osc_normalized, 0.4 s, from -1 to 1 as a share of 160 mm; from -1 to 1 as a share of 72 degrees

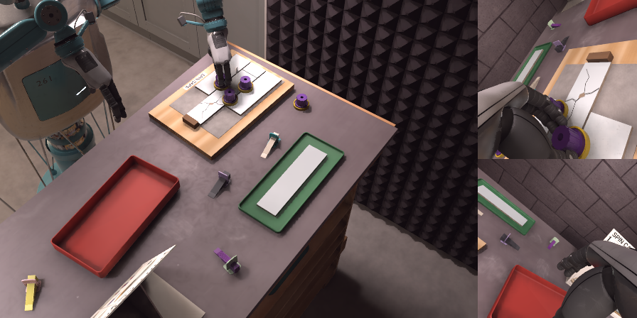R 508 -27 250, 0 0 -100, 100 0 0, 96, tips 15 -12 123, 21 106 124, 4 106 125. L 481 343 65, 0 1 -100, -92 39 1, 32, tips 15 -23 124, 24 -70 125, 7 -70 126. Base. Camera 1371 -375 1130, -47 40 -79, 69 73 -3

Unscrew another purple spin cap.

[0.000, 0.000, 0.000, 0.000, 0.000, 0.000, -1.00, 0.000, 0.000, 0.000, 0.000, 0.000, 0.000, 0.000, 0.000, 0.000, -0.003, 0.000, 0.000, -0.001, -0.001, -0.570, 0.33, 0.006, 0.000, 0.000, 0.000, 0.000, 0.000, 0.000, 0.000, 0.000, 0.000, 0.000, 0.000]
